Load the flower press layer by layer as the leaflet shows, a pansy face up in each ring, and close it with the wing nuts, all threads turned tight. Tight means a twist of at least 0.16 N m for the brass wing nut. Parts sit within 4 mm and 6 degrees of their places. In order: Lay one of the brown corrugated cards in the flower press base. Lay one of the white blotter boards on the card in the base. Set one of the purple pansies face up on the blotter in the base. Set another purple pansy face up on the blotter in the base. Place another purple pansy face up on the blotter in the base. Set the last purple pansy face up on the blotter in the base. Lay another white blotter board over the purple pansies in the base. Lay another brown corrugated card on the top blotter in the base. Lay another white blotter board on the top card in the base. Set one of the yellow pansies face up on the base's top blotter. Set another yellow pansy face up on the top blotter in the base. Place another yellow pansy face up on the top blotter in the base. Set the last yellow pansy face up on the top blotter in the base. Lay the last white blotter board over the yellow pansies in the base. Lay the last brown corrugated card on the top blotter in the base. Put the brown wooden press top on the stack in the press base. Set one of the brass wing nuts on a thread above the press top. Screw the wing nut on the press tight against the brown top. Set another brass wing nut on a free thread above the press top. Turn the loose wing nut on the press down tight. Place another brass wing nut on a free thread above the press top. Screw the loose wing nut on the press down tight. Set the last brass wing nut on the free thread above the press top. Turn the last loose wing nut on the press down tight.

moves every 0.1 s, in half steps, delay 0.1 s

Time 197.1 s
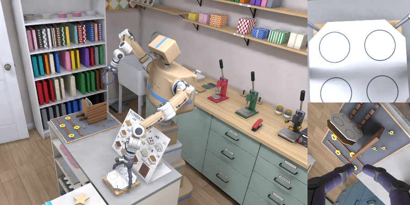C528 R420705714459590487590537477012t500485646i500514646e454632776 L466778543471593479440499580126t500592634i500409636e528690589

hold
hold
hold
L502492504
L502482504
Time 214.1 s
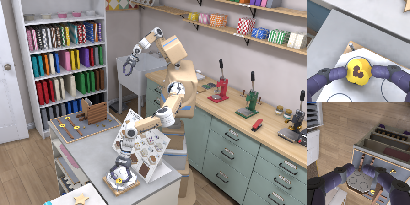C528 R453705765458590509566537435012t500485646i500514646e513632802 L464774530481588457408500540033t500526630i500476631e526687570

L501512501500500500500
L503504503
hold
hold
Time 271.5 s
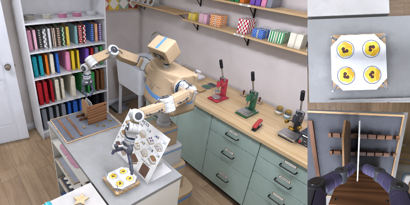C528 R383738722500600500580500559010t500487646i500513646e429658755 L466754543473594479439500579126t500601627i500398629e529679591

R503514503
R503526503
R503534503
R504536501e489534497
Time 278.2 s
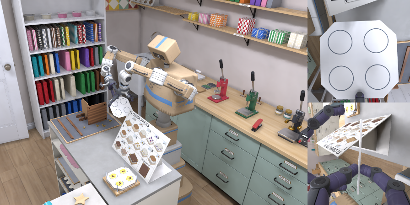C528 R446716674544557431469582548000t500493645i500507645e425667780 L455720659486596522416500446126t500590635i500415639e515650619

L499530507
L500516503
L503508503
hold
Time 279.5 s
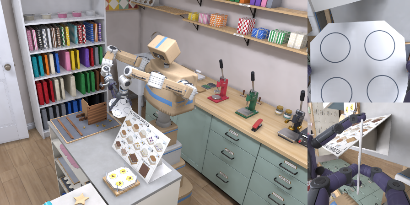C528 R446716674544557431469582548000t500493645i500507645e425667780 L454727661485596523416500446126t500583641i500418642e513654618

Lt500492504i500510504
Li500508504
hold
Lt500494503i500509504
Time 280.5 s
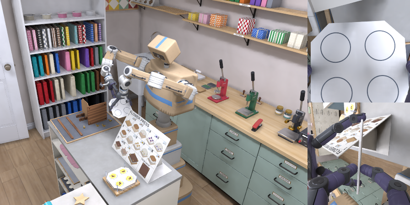C528 R446716674544557431469582548003t500490645i500510646e425667780 L454727661485596523416500446126t500581642i500419642e513654618

Rt500498500i500502500
Rt500498500
R504496501t500498501i500502501
R502494504
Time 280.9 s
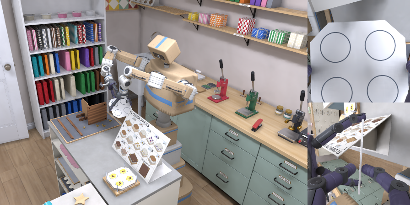C528 R446716674544557431469582548008t500487646i500512646e425667780 L454727661485596523416500446126t500581642i500419642e513654618

R496488510t500499500
R489480520t500499500i500501500
R482474536506506497500 L498500496500502503500
R478472549514516494500 L491502489500504506500
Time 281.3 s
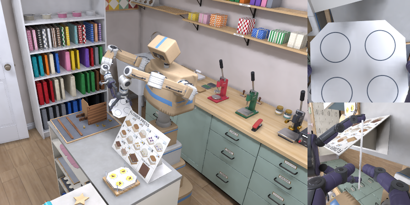C528 R444713677543557431470582549011t500486646i500513646e425666782 L454727661485596523415499447126t500581642i500419642e513654618

R476472557524530490500 L478506476500510511500
R473478563534542485500 L464512463498516517500
R475484567541554484500 L451516450495518523500
R476490568542562482500 L445518439492520528500
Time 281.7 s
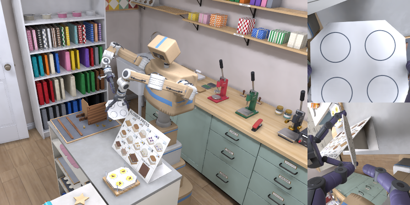C528 R437709690532567433492573568012t500486646i500514646e429663792 L447730655478595523411491454126t500581642i500419642e513656617

R476492568541568484500e527466526 L446518432491522530500
R476490568538570484500e527464521 L448520428486522529500
R475490570536574485500 L453520425485520527500
R475492570531576488500 L460518423482518524500
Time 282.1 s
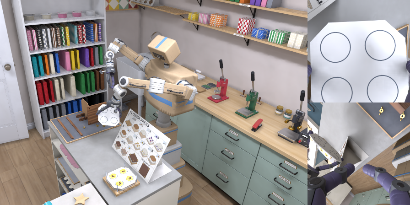C528 R431708705511581442538550578012t500486646i500514646e435657800 L434734641464591521409470471126t500581642i500419642e513661612

R475492570527578492500 L471522417481518520500
R475492570523578494500 L484522415479518516500
R476492568518580495500e521470501 L500524414478520512500
R475492567514582500500e521468498 L511526413477522506500
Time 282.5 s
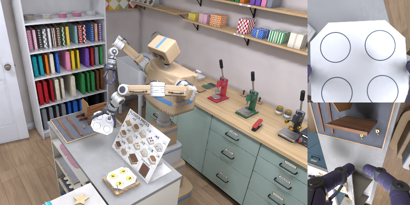C528 R424707722485590459582534546012t500486646i500514646e441651804 L428740622454588514411455491126t500581642i500419642e515665607

R475492567511582503500e527462498 L521526412476522502500
R476494566509578505500e524464495 L525526413476522499500
R481494557506566506500e520470491 L528524413477522498500
R485494541503550506500e517474491 L529524415477522498500e507524484
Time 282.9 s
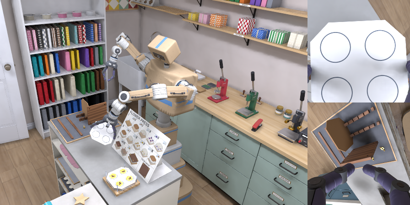C528 R418706736466591477594535499012t500486646i500514646e446645805 L432746603456590507411456514126t500581642i500419642e518667604

R491496527502534504500e514478491 L534524416476522496500e508530480
R497496511502516504500 L538524417477522495500e510528481
R502496504 L539522419477522495500e510522484
L542522418477524492500e507524487
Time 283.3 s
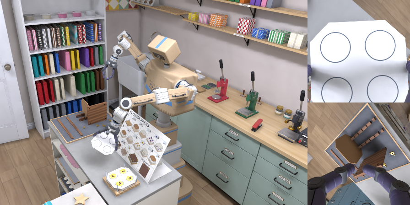C528 R416706740461591484592537484012t500486646i500514646e448642804 L438751587459591500414461533126t500581642i500419642e520671600

R503498500500500500500 L545520421477524492500e505524489
R503498500 L549520423479524491500e511520486
L551518424479524491500e508520489
L554516424479526491500e508526489
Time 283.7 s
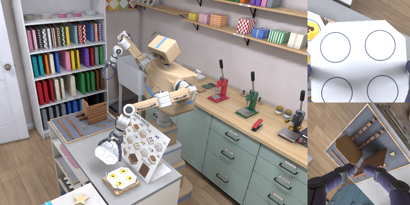C528 R416706740461591484592537484012t500486646i500514646e448642804 L447756570464593492420473553126t500581642i500419642e523675596

L555514425480526489500e507524490
L558514428479526488500e507518496
L557516432480524486500
L554514438483522489500
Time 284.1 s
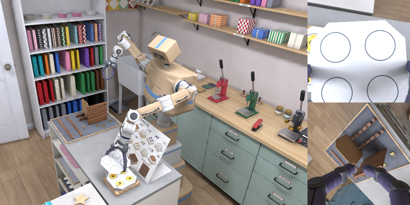C528 R416706740461591484592537484012t500486646i500514646e448642804 L458760553469594485430489571126t500581642i500419642e526679593

L544518451486518492500
L532520467490514493500
L519520483493508496500
L508514494
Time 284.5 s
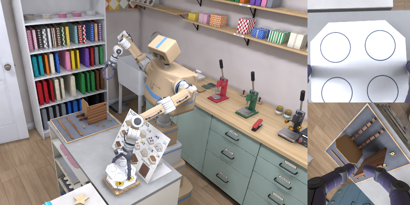C528 R416706740461591484592537484012t500486646i500514646e448642804 L466765543473594480439500580126t500581642i500419642e528682591

L504508501
L503500503500500500500
hold
hold
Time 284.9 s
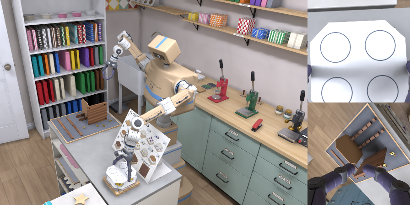C528 R416706740461591484592537484012t500486646i500514646e448642804 L466766542473594479440500580126t500581642i500419642e527683591

hold
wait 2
R503498503 L503496506
R502498504 L502496507
L503496506
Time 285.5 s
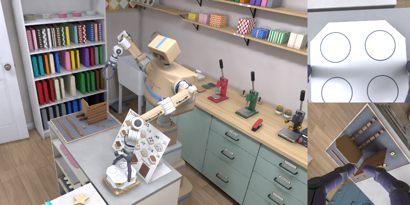C528 R416706740461591484592537485012t500486646i500514646e448642804 L466766543473594479440500580126t500581642i500419642e528683591

hold
hold
hold
L504500501499500501500
L503508503
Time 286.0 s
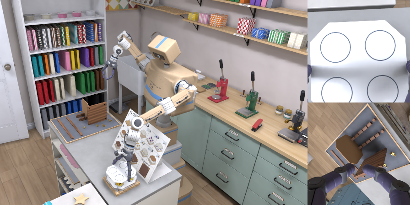C528 R416706740461591484592537484012t500486646i500514646e448642805 L466766543473594479440500580126t500581642i500419642e528683591

L503514503499500501500
L503522503
L504530501500500503500
L504532501
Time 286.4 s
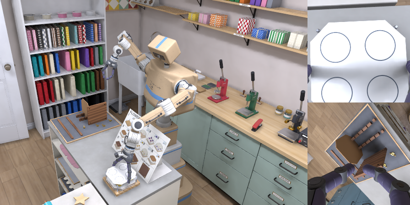C528 R416706740461591484592537484012t500486646i500514646e448642805 L466770543472594479440500580126t500581642i500419642e528685591

L504524501499500501500
L503516503
L503506503
L503500503
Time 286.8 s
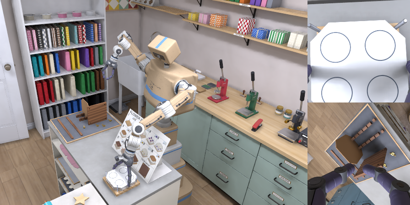C528 R416706740461591484592537484012t500486646i500514646e448642805 L466776543471593479440500580126t500581642i500419642e528689591

hold
hold
R493506499503496497500t500501500 Lt500495502i500506503
R477518495508488494500t500504498i500495498 Lt500498501i500502501
R453540488514476488500t500501500i500501500 L503494503t500501499i500499499
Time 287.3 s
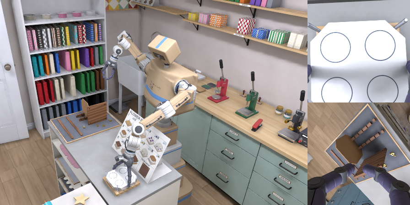C528 R415707740463591484593536487011t500486646i500514646e446643803 L466776543471593478440500580126t500581642i500418642e528689591

R433558483519466483500i500500501 L501490501t500504498i500497498
R412576479524454478500i500501501 L501474501t500506496i500495496
R403586477525448477500e447522394 L503456503t500514488i500486490
R403586477522448474500e451528372 L509430508501494501500t500512491i500488492
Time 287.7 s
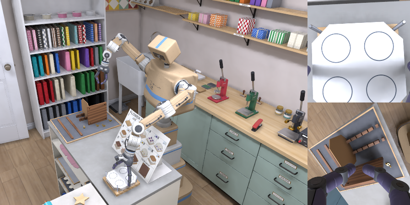C528 R400721736480598491596521518010t500487646i500513647e436647788 L466773543471593478440500580126t500586639i500414640e529686590

R412578479516452477500 L516406515504486504500i500492494e528448488
R433558483511462483500 L525388526509474505500t500502498i500497498e545438485
R455538490507474490500e480550403 L535378536511464508500e549432489
R480516495503486497500 L539374543514456511500
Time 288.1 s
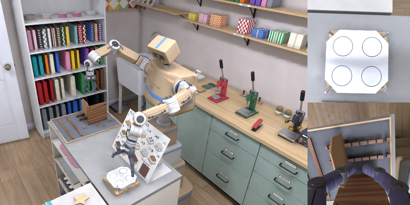C528 R383736732499600499588501548010t500487646i500513647e429656763 L468753546470593477430495571126t500596631i500404633e540672586

R494506500 L542370549516450512500
L543372550517446511500e538438509
L545378551519444512500e537428519
L548390557520438514500e542428523
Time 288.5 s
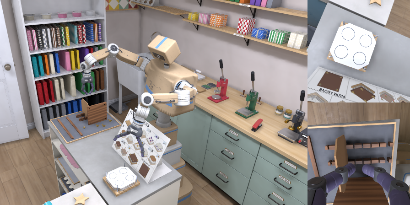C528 R381738732500600500586500552010t500487646i500513647e428657761 L476729554469592476412482545126t500596631i500404632e549662586

L554402563522432515500e546432527
L559410568523426519500e552434533
L564418572524420521500e556438537
L564436572526420522500e552456530
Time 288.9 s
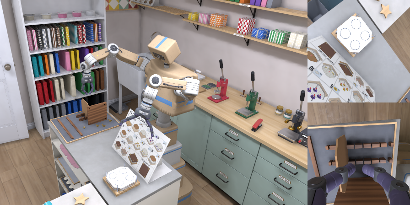C528 R381738732500600500586500552010t500487646i500513647e428657761 L487708566469591475406467496126t500596631i500404632e562647591

L564454572526420522500e551468524
L562486571527420521500e548484516
L562510571527420521500e544498506
L558526567524428521500
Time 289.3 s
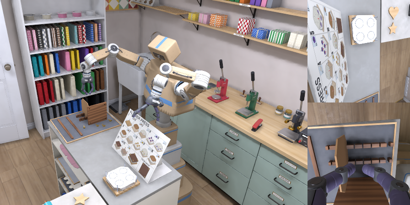C528 R381738732500600500586500552010t500487646i500513647e428658761 L499699581468591472431458441126t500596631i500404632e575641596

L549530556522440518500
L536524540516456512500
L523516528510472507500
L510506515506488503500
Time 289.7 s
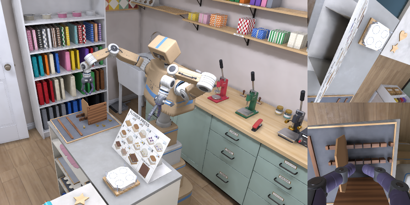C528 R381738732500600500586500552010t500487646i500513647e428658761 L510705592468590471472462412126t500596631i500404632e582643595

hold
L503498503
hold
hold
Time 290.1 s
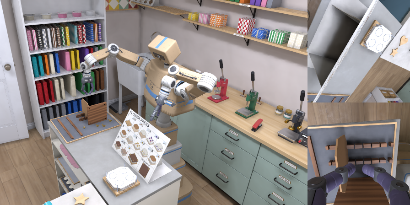C528 R381738732500600500586500552010t500487646i500513647e428658761 L511706593468591472475463410126t500596631i500404632e582643595

hold
B501499505
B503496518
B504493532
B505493536
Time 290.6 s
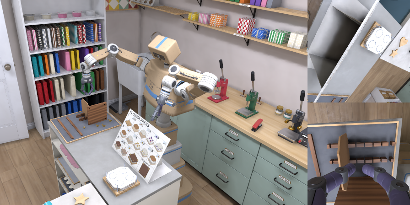C528 R380738728500600500585500553010t500487646i500513647e426658759 L513706593469591471477463410126t500596631i500404632e584644596

R503498503 B504495526
hold
hold
hold
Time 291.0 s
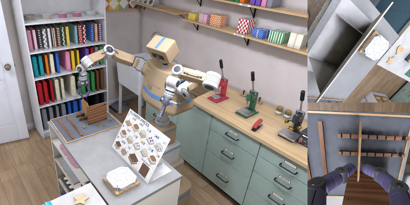C528 R377738718500600500580500560010t500487646i500513647e421657752 L519706593471591469484463408126t500596631i500404632e591644601

hold
hold
hold
hold
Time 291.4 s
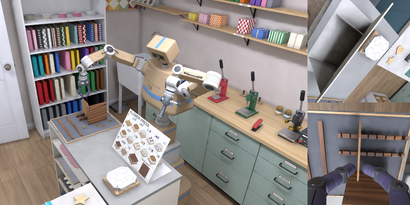C528 R377738718500600500580500560010t500487646i500513647e421658752 L519706593471591469484463408126t500596631i500404632e590644601

hold
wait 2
R503504503
R503514503
R503526503
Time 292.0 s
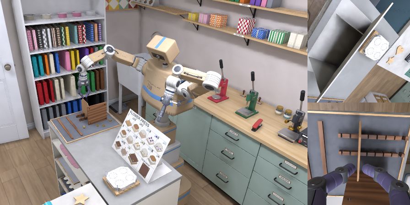C528 R377739718500600500580500560010t500487646i500513647e421658752 L519706593471591469484463408126t500596631i500404632e590644601

R503536503e487532499
R503538503
R502532504
R503518503
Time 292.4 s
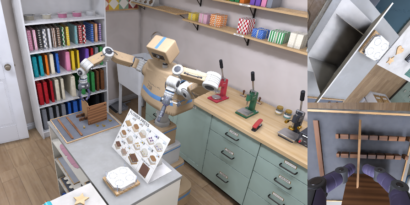C528 R377746718500600500580500559010t500487646i500513647e418663753 L519706593471591469484463408126t500596631i500404632e590644601

R503508503
hold
hold
hold
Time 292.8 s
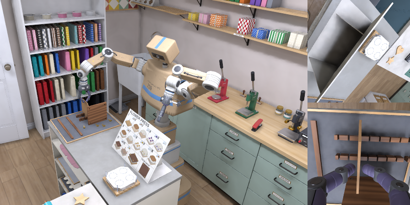C528 R377749718500600500580500560010t500487646i500513647e418664753 L519706593471591469484463408126t500596631i500404632e590644601

Rt500505500i500495500
hold
Rt500505500i500495500
Rt500505500i500495500
R501494501t500503498i500495498 L497498509500502500500
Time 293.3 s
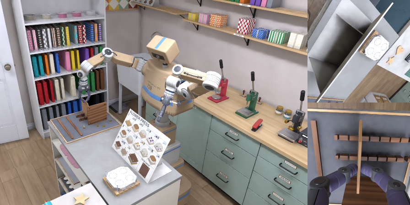C528 R377749718500600500580500560002t500491646i500510647e418664753 L519706593471591469484463408126t500596631i500404632e590644601

R501488501t500509495i500486493 L488498516501504499500
R503476503t500514492i500478488 L470500532504508496500
R503462503t500516492i500477487 L449502553508516494500
R501448501 L429502574511522491500
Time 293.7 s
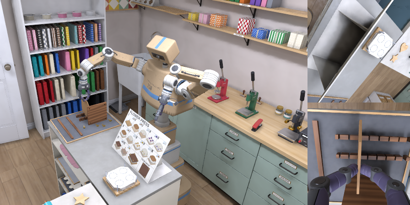C528 R377744718500600500580500560000t500493645i500508646e419662753 L513707599472592473477466409126t500596631i500404632e583640602

R501438499i500478488 L414504587513526490500e404464522
R497436486497500506500 L406506595514528491500e394470526
R489444468495500514500 L404506597515530493500e394482526
R482456444491498524500 L407506597517530494500e397492529
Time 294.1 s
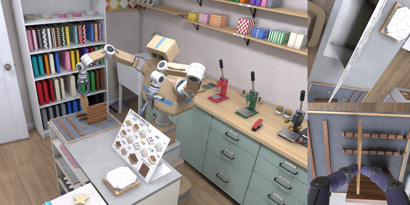C528 R376733716497600498580503559000t500493645i500508646e421657751 L497708616476596485460476412126t500596631i500404632e567634607

R474464414484496534500 L404506597517532494500
R481470404480488536500 L403506595517532497500
R501474407478474529500 L404506594516530498500
R527476420478454517500e491504524 L406506595516530498500
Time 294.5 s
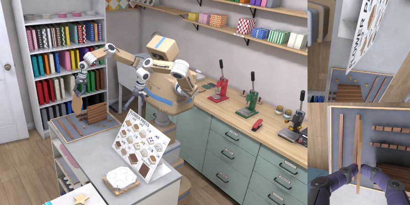C528 R370726698475596487573528563000t500493645i500508646e423654749 L476710637480598501440488421126t500596631i500404632e545633615

R552478434479436508500 L406506598517530500500
R567480448480424503500 L411504590516528501500
R571480457479418502500 L428502572513522501500
R581482464476416502500 L447502552510516501500
